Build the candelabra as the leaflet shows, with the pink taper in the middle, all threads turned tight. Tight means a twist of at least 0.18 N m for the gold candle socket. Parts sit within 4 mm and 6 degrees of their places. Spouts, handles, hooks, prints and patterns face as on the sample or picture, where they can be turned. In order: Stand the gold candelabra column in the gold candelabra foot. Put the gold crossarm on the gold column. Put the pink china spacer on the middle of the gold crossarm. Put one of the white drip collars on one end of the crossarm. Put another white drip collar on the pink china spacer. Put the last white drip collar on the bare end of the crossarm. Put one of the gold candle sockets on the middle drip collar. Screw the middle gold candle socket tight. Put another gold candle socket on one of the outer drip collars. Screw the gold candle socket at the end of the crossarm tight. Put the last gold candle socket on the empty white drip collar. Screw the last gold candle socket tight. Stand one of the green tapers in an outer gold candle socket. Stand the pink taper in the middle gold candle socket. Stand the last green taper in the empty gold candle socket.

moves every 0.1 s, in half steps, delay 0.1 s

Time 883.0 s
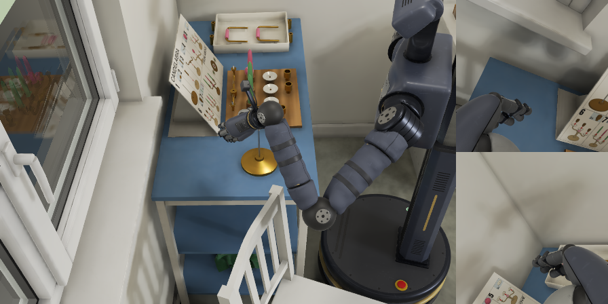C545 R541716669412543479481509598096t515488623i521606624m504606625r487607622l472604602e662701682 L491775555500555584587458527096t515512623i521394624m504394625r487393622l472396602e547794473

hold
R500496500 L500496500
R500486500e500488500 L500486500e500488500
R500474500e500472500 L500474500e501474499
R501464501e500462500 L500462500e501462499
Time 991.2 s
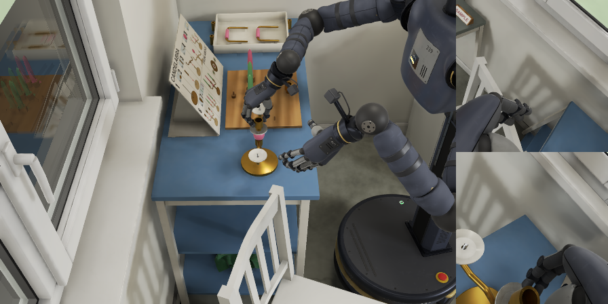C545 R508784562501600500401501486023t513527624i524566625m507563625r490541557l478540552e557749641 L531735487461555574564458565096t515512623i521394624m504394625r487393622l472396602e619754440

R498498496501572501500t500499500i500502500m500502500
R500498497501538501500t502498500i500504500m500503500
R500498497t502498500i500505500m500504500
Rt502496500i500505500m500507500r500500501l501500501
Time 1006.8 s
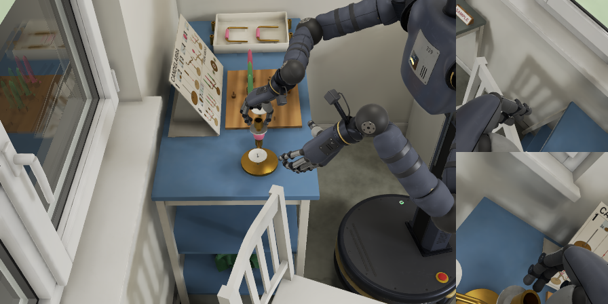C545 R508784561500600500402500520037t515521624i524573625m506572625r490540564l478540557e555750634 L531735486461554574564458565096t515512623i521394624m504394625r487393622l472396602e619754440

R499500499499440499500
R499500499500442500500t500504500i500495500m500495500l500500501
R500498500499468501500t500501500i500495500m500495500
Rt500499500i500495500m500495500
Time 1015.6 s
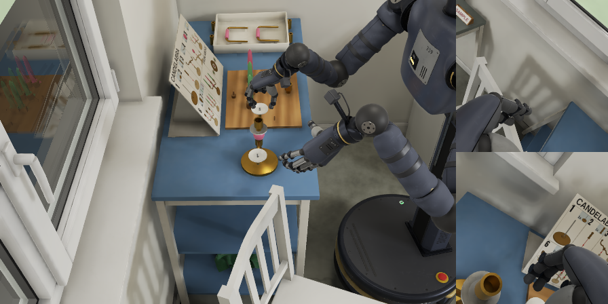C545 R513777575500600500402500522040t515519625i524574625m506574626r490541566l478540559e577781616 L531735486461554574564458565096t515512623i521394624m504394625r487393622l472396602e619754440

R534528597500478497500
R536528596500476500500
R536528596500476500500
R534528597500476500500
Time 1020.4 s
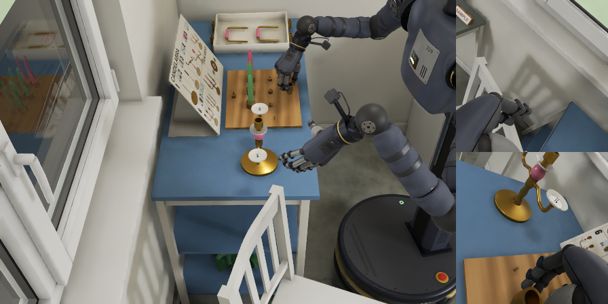C545 R539803626500600501433501426023t515527625i524565625m507565626r490542557l478541551e624776675 L531735487461555574564458565096t515512623i521394624m504394625r487393622l472396602e619754440

R491464401497468500500e420508469
R488464402499468499500e415508460
R484464403500468500500e412508452
R479464404499468501500
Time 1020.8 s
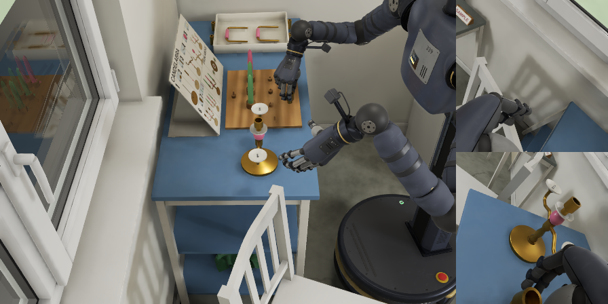C545 R538796605500600500453500412023t515527625i524564625m506565626r490543556l478542551e606778668 L531735487461555574564458565096t515512623i521394624m504394625r487393622l472396602e619754440

R476464404497470500500
R472464405497470500500
R467464407499468501500
R463464409500468500500
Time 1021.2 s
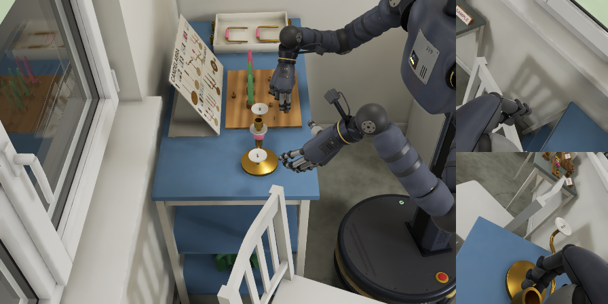C545 R533788584500600500475500403023t515527625i524564625m506565626r489543556l478542551e587777655 L531735487461555574564458565096t515512623i521394624m504394625r487393622l472396602e619754440

R462464410500468500500
R458464412499468501500
R454464414499470501500
R452464415499470501500
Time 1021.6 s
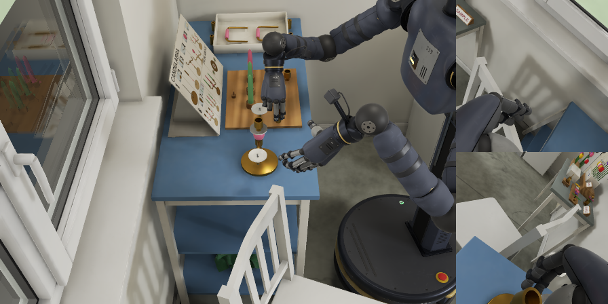C545 R524780564500600500499500400023t515527625i524564625m506565626r489543556l478542551e569770637 L531735487461555574564458565096t515512623i521394624m504394625r487393622l472396602e619754440

R452464415499470501500
R454466414499470501500e447422418
R454472416500468500500e450402427
R454482425499468501500e464406420
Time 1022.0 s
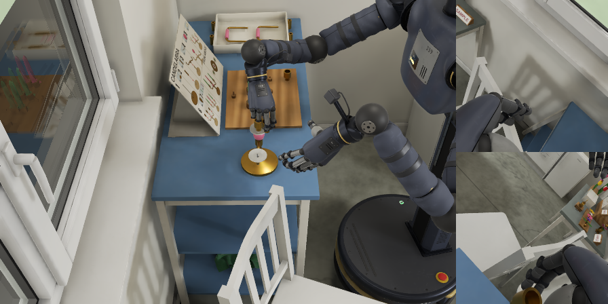C545 R515774547500600500520500402023t515527625i524564625m506565626r489543556l478542551e557756617 L531735487461555574564458565096t515512623i521394624m504394625r487393622l472396602e619754440

R469516451499472501500
R486552477499474501500
R496558496499482501500
R499544501
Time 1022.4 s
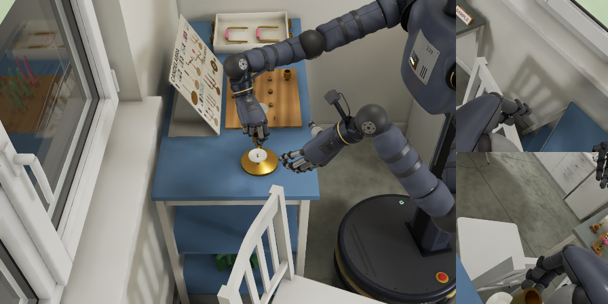C545 R507776533500600499544500410023t515527625i524564625m506565626r489543556l478542551e552743602 L531735486461554574564458565096t515512623i521394624m504394625r487393622l472396602e619754440

R500524503500498500500
hold
hold
hold
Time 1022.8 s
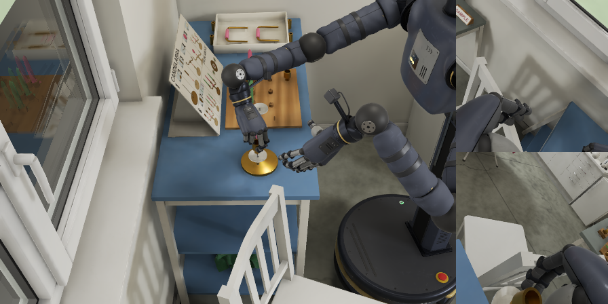C545 R507782534500600499547499412023t515527625i524564625m506565626r489543556l478542551e553744601 L531735487461555574564458565096t515512623i521394624m504394625r487393622l472396602e619754440

hold
R500502500
R500506500
R501510501503500500500
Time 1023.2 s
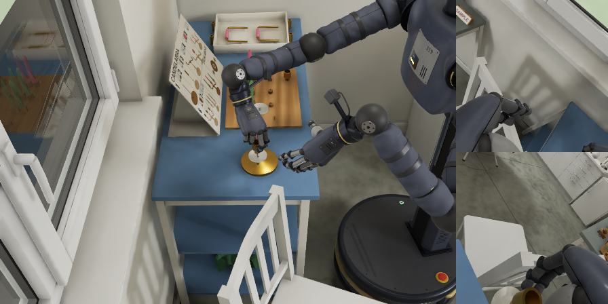C545 R507782533499600499547499412023t515527625i524564625m506565626r489543556l478542551e553744601 L531735487461555574564458565096t515512623i521394624m504394625r487393622l472396602e619754440

R501510501
R501508499
R500508500
R500508500
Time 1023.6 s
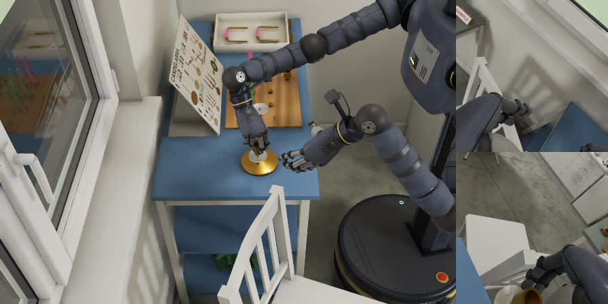C545 R507784533500600500547501412023t515527625i524564625m506565626r489543556l478542551e553744600 L531735487461555574564458565096t515512623i521394624m504394625r487393622l472396602e619754440

R500508500
R500508500
R501508501
hold
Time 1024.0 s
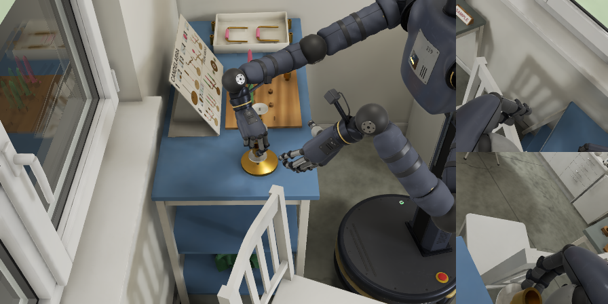C545 R507786533500600500547500412023t515527625i524564625m506565626r489543556l478542551e554745600 L531735487461555574564458565096t515512623i521394624m504394625r487393622l472396602e619754440

hold
hold
hold
R500500500500528500500
R499500499500556500500
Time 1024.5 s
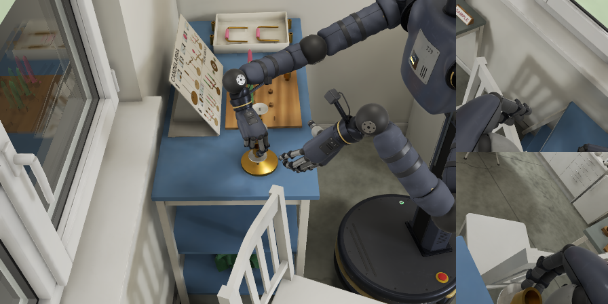C545 R507787533499600501545501411023t515527625i524564625m506565626r489543556l478542551e554745600 L531735487461554574564458565096t515512623i521394624m504394625r487393622l472396602e619754440

R499500501500576500500
R499500501500586500500
R499502501500590500500
R499500501499592501500
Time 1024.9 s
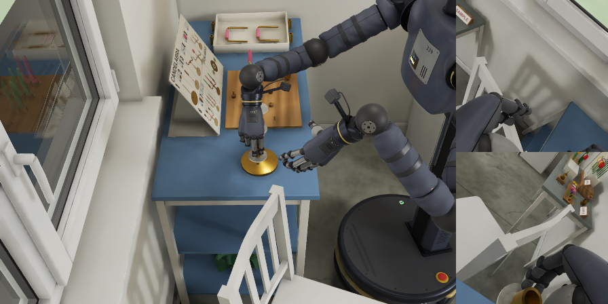C545 R507787533500600501489501401023t515527625i524564625m506565626r489543556l478542551e557757612 L532735487461554574564458565096t515512623i521394624m504394625r487393622l472396602e619754440

R500500500499592501500
R499500501499590499500
R500500500499590499500
R500500500500592500500
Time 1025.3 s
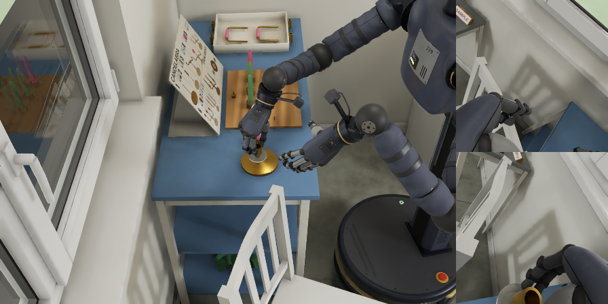C545 R507787533500600500429500430023t515527625i524564625m506565626r489543556l478542551e562765616 L531735487461555574564458565096t515512623i521394624m504394625r487393622l472396602e619754440

R501500501500592500500
R501500501501592499500
R501500501501592499500e503486433
R501500501503590500500t501510498i499496499m500494498e487462443
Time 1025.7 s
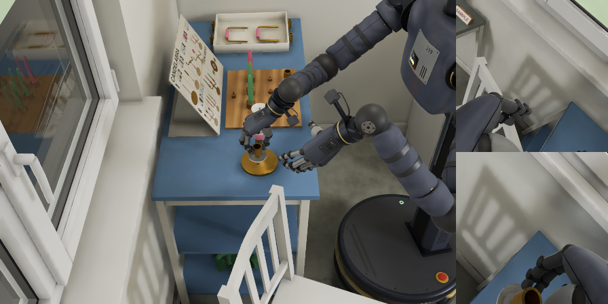C545 R507787533501600499400501491023t515527625i524565625m506565626r489543556l478542551e565768605 L531735487461555574564458565096t515512623i521394624m504394625r487393622l472396602e619754440

R503502500503586500500t500503500i500499500m500498500e474444451
R501500501501576499500t500499500i500501500m500501500e473440455
R501500501500548500500t500498500i500502500m500502500
R501500501500514500500t500496500i500503500m500503500e494484495
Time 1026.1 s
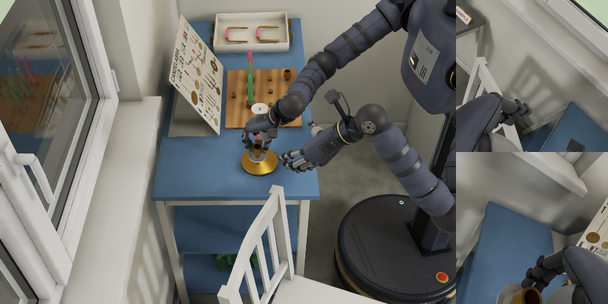C545 R507787533500600500412500548026t514526625i524566625m506567626r489543556l478542551e561758594 L531735487461555574564458565096t515512623i521394624m504394625r487393622l472396602e619754440

R500498500500476500500t500496500i500504500m500504500e481484534
R499498501500444500500t500496500i500505500m500505499r500500503l500499504e473484567
R499502504501418499500i500503500m500503499r500499504l500499503
R499500501499400499500r500498507l501498505
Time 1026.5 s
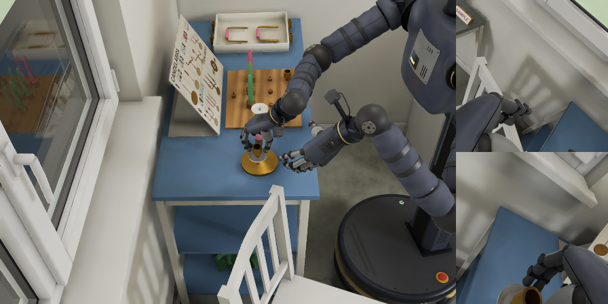C545 R507787533500600501403500525035t514522625i524571625m506572626r490542558l478541553e558754600 L531735487461554574564458565096t515512623i521394624m504394625r487393622l472396602e619754440

R500500500499392499500r500499504l500500503e487496596
R500498500500390500500t501500500r500501503l500501503
R500498500500390500500r500500502l500500502
R500498500497394500500r500500502l501500502e490472550
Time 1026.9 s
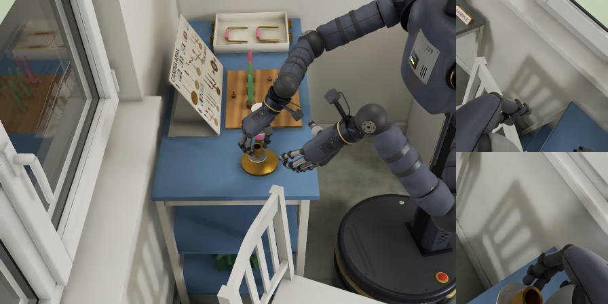C545 R507787533500600502415501448036t515521625i524572625m506573625r490542563l478541557e555753619 L531735487461555574564458565096t515512623i521394624m504394625r487393622l472396602e619754440

R500496500497402500500i499500500e479448535
R497496500497410500500r500500501l501500501e475436516
R497498500499414499500r500499501
R497496500499414499500l500499501e491480462
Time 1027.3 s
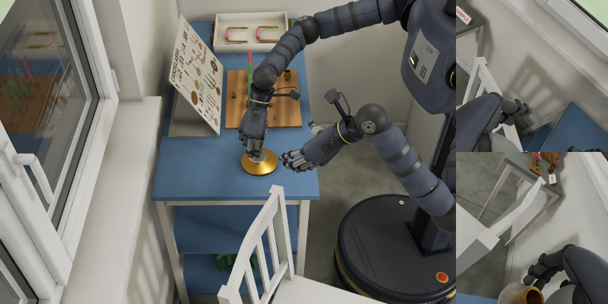C545 R507787534500600502469501405036t515521625i523572625m506573625r490541565l479540559e551744626 L531735487461555574564458565096t515512623i521394624m504394625r487393622l472396602e619754440

R500498497499414499500t500504500i500498500m500497500r500499501
R499498499497416500500t500506500i500495500m500495500
R500500500497420500500t500506500m500495500
R501498499500446500500t500506500i500495500m500495500l501500500
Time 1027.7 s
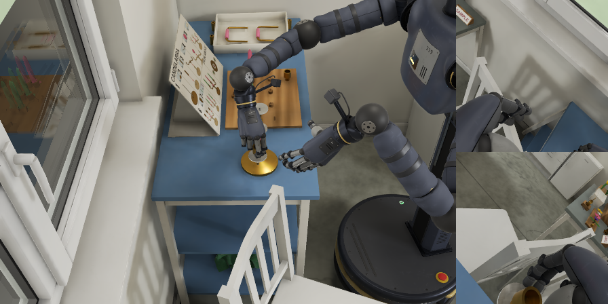C545 R507787534500600500532500405029t515525625i523569625m506569625r490540566l478539559e550740614 L531735487461555574564458565096t515512623i521394624m504394625r487393622l472396602e619754440

R501498499t500501499i500495500m500495500
R500500500501518501500t499501499i500495500m500495500
R499500501500550503500t499503499i501500500m500499500
R497500503499570501500t500509498i500499499m500499499e501518584
